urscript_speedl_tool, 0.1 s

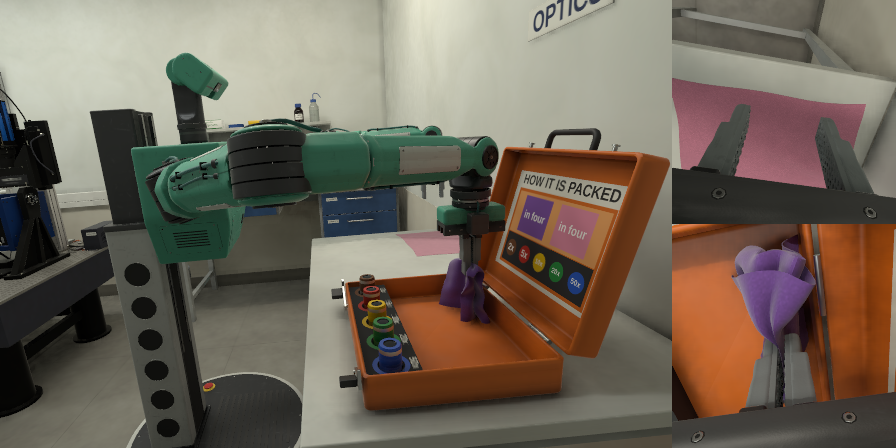R 236 260 667, 0 100 0, 100 0 4, 3. L 336 228 1338, 0 100 0, 100 0 4, 52. Base. Camera 360, -2 23 97, 100 7 0

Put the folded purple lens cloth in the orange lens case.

speedl(in_tool([0.004, -0.124, 0.112, 0.00, 0.00, 0.00]), a=5) # right
rq_move(243) # right
speedl(in_tool([0.000, 0.000, 0.000, 0.00, 0.00, 0.00]), a=5) # left
rq_move(135) # left
set_base([0.000, 0.000, 0.00])
